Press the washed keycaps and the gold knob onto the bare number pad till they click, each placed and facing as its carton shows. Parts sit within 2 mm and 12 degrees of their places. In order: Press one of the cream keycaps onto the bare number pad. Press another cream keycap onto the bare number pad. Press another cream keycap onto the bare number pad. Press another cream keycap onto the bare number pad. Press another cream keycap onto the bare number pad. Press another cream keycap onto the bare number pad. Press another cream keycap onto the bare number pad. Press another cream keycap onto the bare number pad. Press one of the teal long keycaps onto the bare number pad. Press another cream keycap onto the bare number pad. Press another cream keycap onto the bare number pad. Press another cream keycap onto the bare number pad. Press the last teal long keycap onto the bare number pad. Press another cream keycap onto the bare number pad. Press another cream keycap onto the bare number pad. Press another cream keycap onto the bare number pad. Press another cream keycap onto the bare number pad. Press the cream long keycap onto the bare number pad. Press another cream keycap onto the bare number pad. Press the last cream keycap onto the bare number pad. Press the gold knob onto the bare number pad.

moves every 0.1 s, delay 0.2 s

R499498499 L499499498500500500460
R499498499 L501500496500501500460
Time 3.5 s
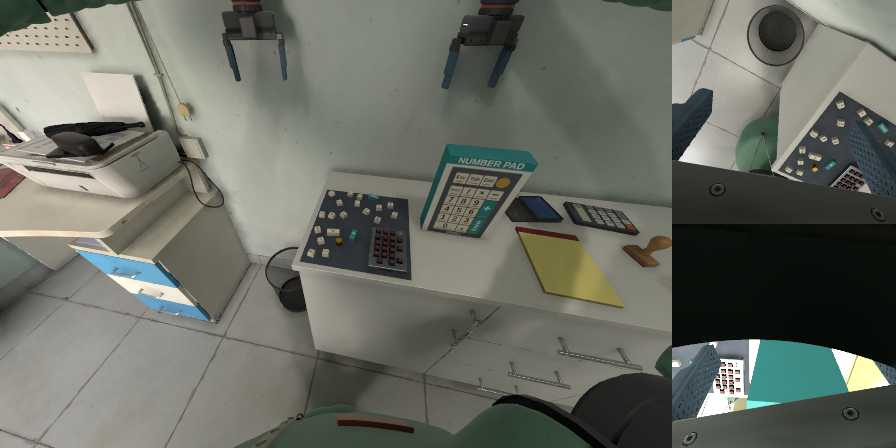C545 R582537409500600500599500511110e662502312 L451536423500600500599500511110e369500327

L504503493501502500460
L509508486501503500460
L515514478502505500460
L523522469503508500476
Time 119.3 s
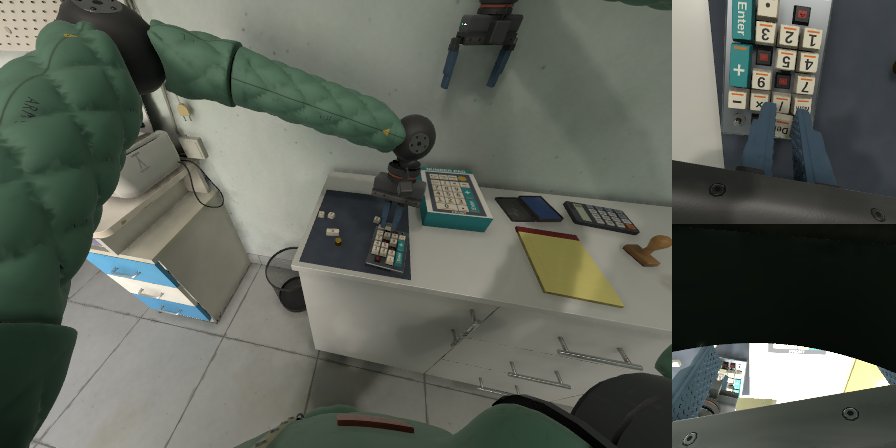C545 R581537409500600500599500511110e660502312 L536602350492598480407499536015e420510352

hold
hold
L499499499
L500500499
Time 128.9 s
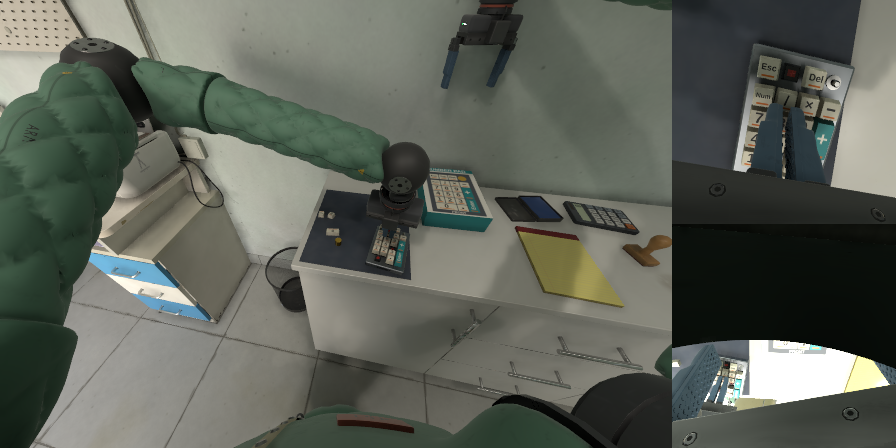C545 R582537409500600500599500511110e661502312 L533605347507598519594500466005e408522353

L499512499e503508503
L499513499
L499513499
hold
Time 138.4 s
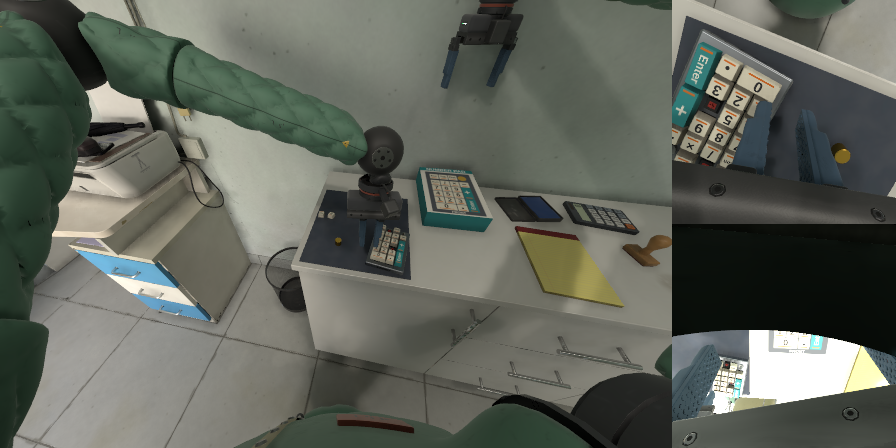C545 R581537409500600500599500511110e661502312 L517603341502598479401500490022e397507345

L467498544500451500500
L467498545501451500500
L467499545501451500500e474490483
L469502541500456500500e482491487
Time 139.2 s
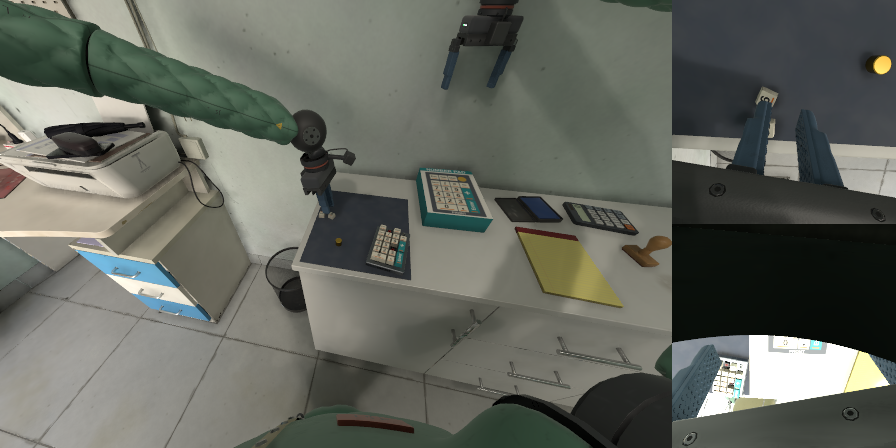C545 R582537409500600500599500511110e661502312 L493606373521598494475499403022e375500332

Le503505504
L499499499500500500500
hold
L499500499
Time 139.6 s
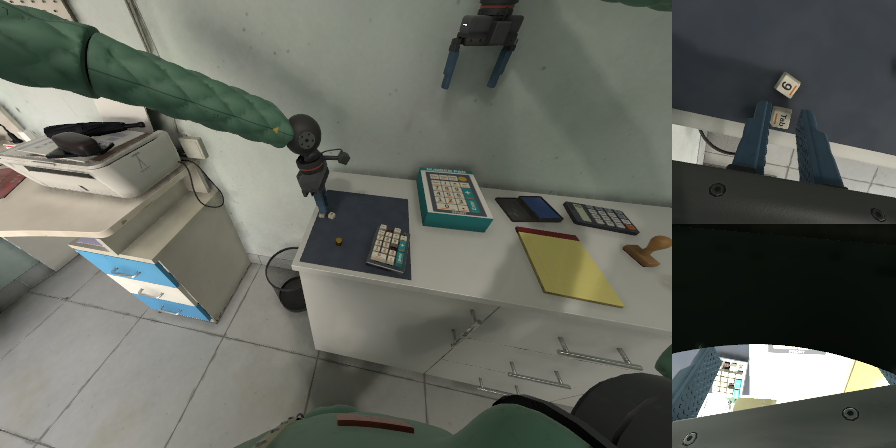C545 R582537409500600500599500511110e661502312 L492607375520598496482500402022e375500332

L499506499
L499512499500499500500
L500511499
L500507499
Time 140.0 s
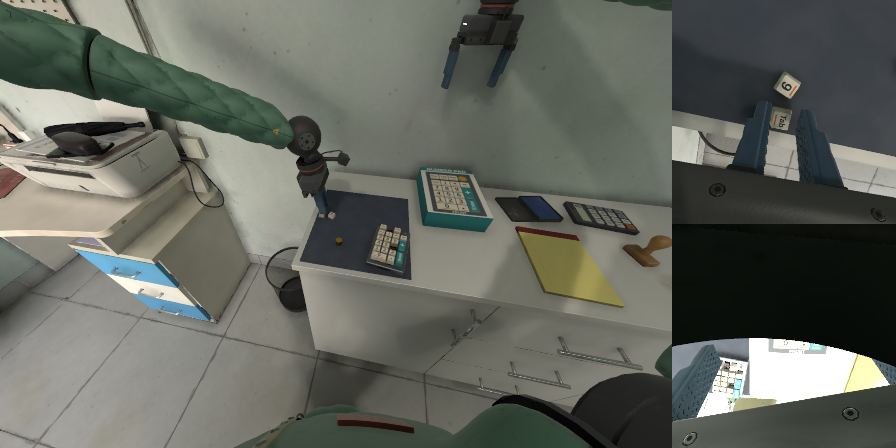C545 R582537409500600500599500511110e661502312 L491609375520598496482499402022e375501332

hold
L499500498501500500489
hold
hold
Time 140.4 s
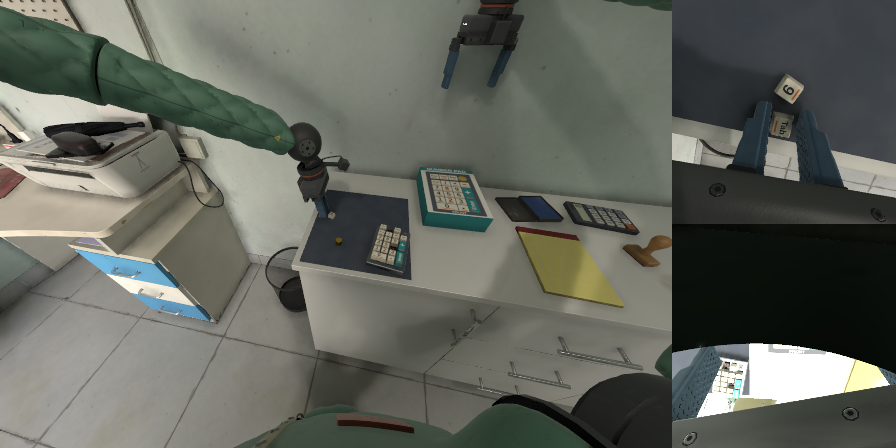C545 R582537409500600500599500511110e661502312 L492612375520598496483499401022e376502333

hold
hold
L500493499500500499495
L500486499500501499500
L502477498500505500500
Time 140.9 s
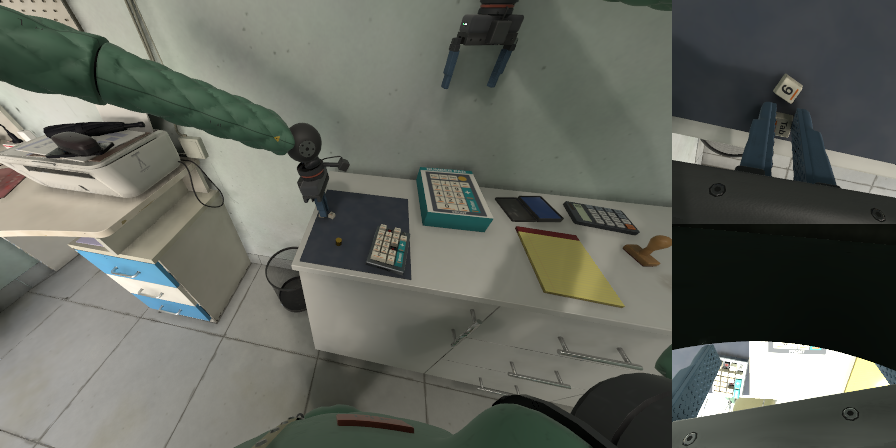C545 R582537409500600500599500511110e661502312 L492612375520598497483500401015e376502333

L505473495500511500500
L510478492500523500500
L515488489500534500500
L519496487500543500500e518521520
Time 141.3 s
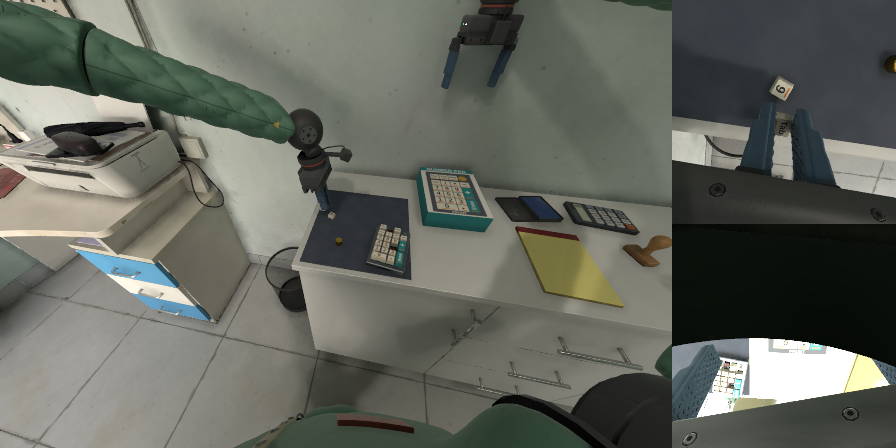C545 R582537409500600500599500511110e661502312 L493603374520598494472500404015e375500331

L521499485500548500500e523521522
L522499484500552500500e527522523
L522499484500553500500e529521522
L520498486500551500500
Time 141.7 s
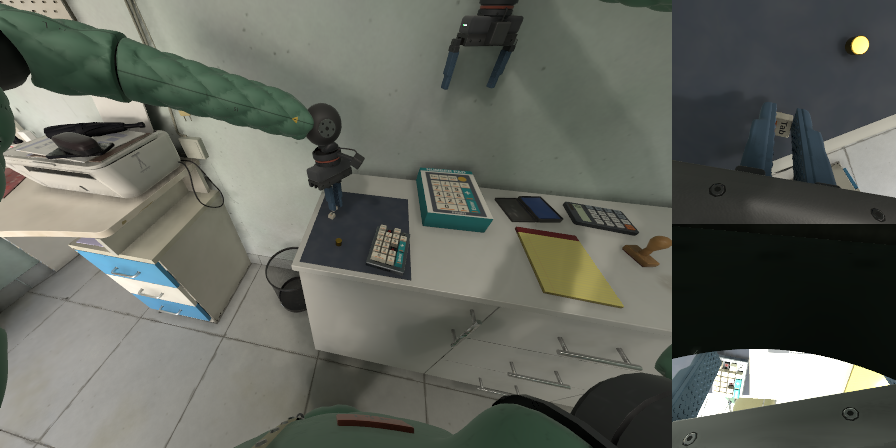C545 R582538409500600500599500511110e661503312 L501602369513598484421500438015e380506337

L520498487500551500500
L520499487500552500500
L521499488500552500500e536514517
L521499489500552500500e536511515
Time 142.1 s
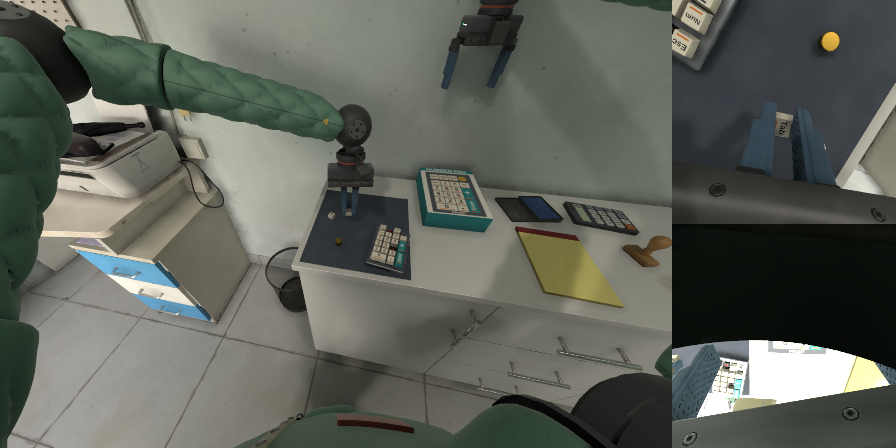C545 R582537409500600500599500511110e661502312 L510602364498598479400500506015e391512345

L522499490500552500500e536509513
L522498490500551499500e534509511
L523498490500553500500e532508510
L522499491500552500500e531508509
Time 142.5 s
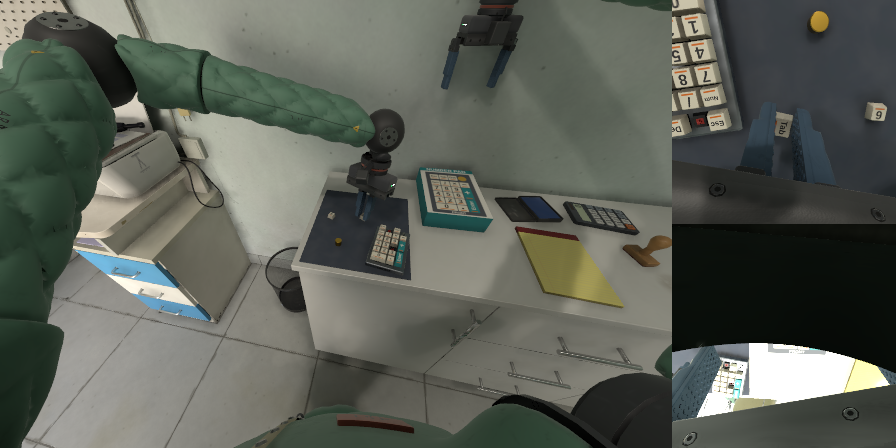C545 R582537409500600500599500511110e661502312 L519602360485598486430500572015e404515350

L523499492500551500500e529508508
L522500492500546500500e525509507
L519501493500540500500e521508505
L514501495500530499500e514505503
